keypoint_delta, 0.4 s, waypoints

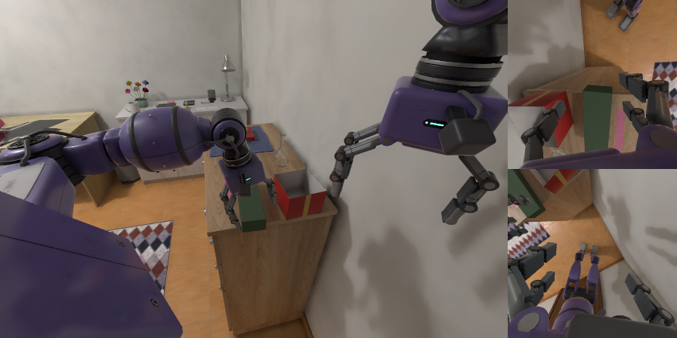R 202 217 230, 0 100 0, 84 0 -54, 128. L 0 420 413, 21 98 5, -91 22 -36, 104. Camera 533, 0 57 82, 100 0 0

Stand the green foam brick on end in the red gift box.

R500500500500500500500500500 L531501504430467597450515549
